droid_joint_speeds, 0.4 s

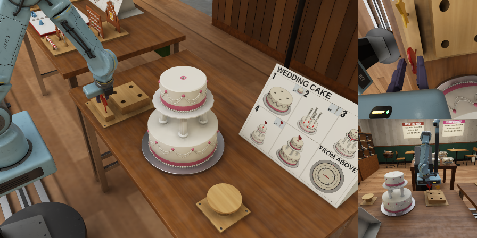R joints -6 27 -13 129 36 39 33, 451 26 111, 3 31 -95, 100 0 3, 24. Torso joints 453. Camera 114 -970 854, 43 63 -65, 82 -57 -1

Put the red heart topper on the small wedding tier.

[0.07, 0.07, 0.09, 0.09, 0.20, -0.15, -0.15, 0.67, 0.000]
